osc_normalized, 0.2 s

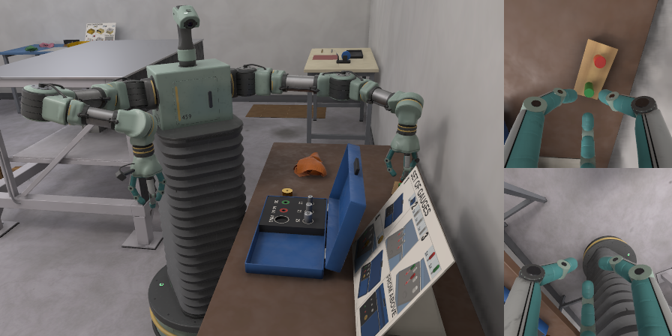R 398 -247 134, 0 -1 -100, -100 0 0, 35, tips 0 -26 146, 23 13 147, -22 13 147. L 538 581 98, 0 -1 -100, -2 100 -1, 36, tips 0 26 146, 23 -13 147, -22 -13 147. Base. Camera 1591 -392 735, -85 34 -40, 39 92 -4

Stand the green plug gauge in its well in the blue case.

[-0.003, 0.000, 0.001, 0.000, 0.000, 0.000, 0.50, 0.000, 0.000, 0.000, 0.000, 0.000, 0.000, 0.000, 0.000, 0.000, 0.000, 0.000, 0.000, 0.000, 0.000, 0.000, 0.49, 0.000, 0.000, 0.000, 0.000, 0.000, 0.000, 0.000, 0.000, 0.000, 0.000, 0.000, 0.000]
